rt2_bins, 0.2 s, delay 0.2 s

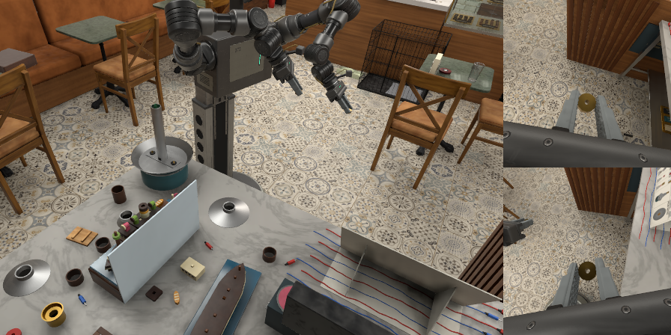R 521 -113 444, 47 39 -79, 64 -77 0, 24. L 570 205 270, 69 22 -69, 31 -95 0, 24. Base. Camera 1220 -1068 1036, -53 56 -64, 69 72 5

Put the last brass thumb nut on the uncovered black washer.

0 128 128 128 128 128 128 220 128 128 128 128 128 128 219 129 128 125
